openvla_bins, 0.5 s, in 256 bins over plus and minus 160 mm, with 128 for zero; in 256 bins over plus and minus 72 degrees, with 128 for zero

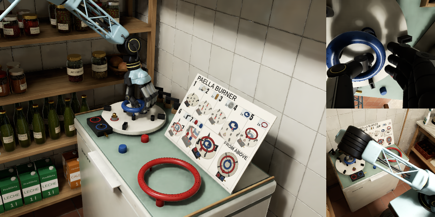R -92 -10 1471, 18 93 33, 87 0 -49, 31, tips 0 -27 175, 30 22 177, 0 27 178, -30 22 177. Base. Camera 1623, 5 -89 -46

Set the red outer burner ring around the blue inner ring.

128 124 126 128 128 128 65 128 127 129 128 130 128 128 129 128 128 132 128 128 128 128
